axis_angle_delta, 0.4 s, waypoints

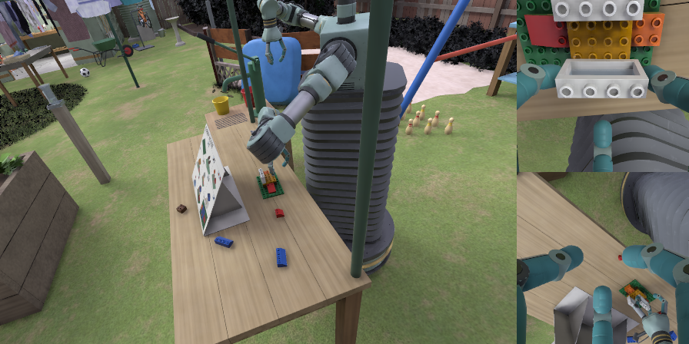R 365 -190 420, 0 0 -100, -69 72 0, 39, tips 0 -28 146, 24 14 146, -24 14 146. L 298 236 86, 0 0 -100, 84 -54 0, 65, tips 0 43 146, 38 -22 147, -30 -18 145. Base. Camera -15 1163 802, 32 -73 -60, -95 -28 -16

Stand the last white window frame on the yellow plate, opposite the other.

right position: 0.0 0.0 0.0; thumb: 0.0 0.0 0.0; index: 0.0 0.0 0.0; middle: 0.1 0.0 0.1
left position: 0.0 0.2 -0.7; rotation: -0.02 0.06 1.00 1.0; gripper: 5.0; thumb: 0.0 -0.5 -0.1; index: -0.4 0.7 -0.1; middle: 0.0 0.0 0.0
base: 0.0 0.0 0.0
